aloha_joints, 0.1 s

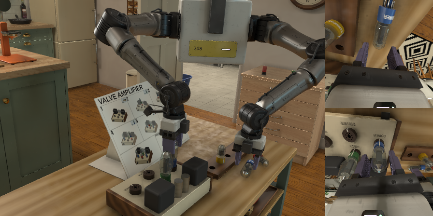R joints 96 29 -125 88 97 -58 -10, 563 -184 143, 0 0 -100, -90 43 0, 48. L joints 84 18 -122 88 85 -56 44, 509 81 60, 0 0 -100, 48 88 0, 50. Torso joints 352. Base. Camera 1469 -243 602, -94 2 -34, 1 100 4
[1.471, 0.322, -2.131, 1.537, 1.481, -0.983, 0.772, 0.53, 1.669, 0.512, -2.183, 1.538, 1.696, -1.008, -0.168, 0.51, 0.352, 0.000, 0.000, 0.000]

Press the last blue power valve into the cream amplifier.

[1.514, 0.397, -2.167, 1.711, 1.416, -0.975, 0.879, 0.53, 1.667, 0.512, -2.185, 1.539, 1.694, -1.007, -0.167, 0.51, 0.353, 0.000, 0.000, 0.000]
